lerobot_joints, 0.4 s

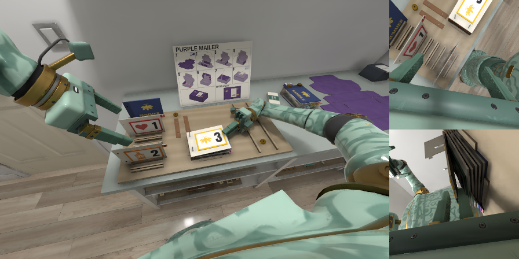R joints 52 59 -67 73 -60 108 -55, 414 -265 73, -26 95 -14, -3 -15 -99, 15. L joints 121 44 -96 121 130 -73 16, 416 68 266, 8 -46 -88, -99 -17 0, 110. Torso joints 296. Base. Head -21 51. Camera 154 -27 505, 58 -22 -78, -36 -93 0
{"right_j1.pos": 51.6, "right_j2.pos": 58.9, "right_j3.pos": -66.6, "right_j4.pos": 73.2, "right_j5.pos": -60.2, "right_j6.pos": 108.0, "right_j7.pos": -54.6, "right_grip.pos": 14, "left_j1.pos": 120.7, "left_j2.pos": 44.0, "left_j3.pos": -96.0, "left_j4.pos": 121.3, "left_j5.pos": 130.2, "left_j6.pos": -73.1, "left_j7.pos": 16.2, "left_grip.pos": 100, "t1.pos": 295.7, "forward.pos": 0.0, "left.pos": 0.0, "turn_left.pos": 0.0, "pan.pos": -21.0, "tilt.pos": 51.2}

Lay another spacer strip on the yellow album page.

{"right_j1.pos": 54.2, "right_j2.pos": 63.7, "right_j3.pos": -67.0, "right_j4.pos": 71.8, "right_j5.pos": -64.0, "right_j6.pos": 114.9, "right_j7.pos": -57.1, "right_grip.pos": 14, "left_j1.pos": 120.7, "left_j2.pos": 44.0, "left_j3.pos": -96.0, "left_j4.pos": 121.4, "left_j5.pos": 130.2, "left_j6.pos": -73.1, "left_j7.pos": 16.2, "left_grip.pos": 100, "t1.pos": 295.7, "forward.pos": 0.1, "left.pos": 0.0, "turn_left.pos": 0.0, "pan.pos": -20.9, "tilt.pos": 51.2}
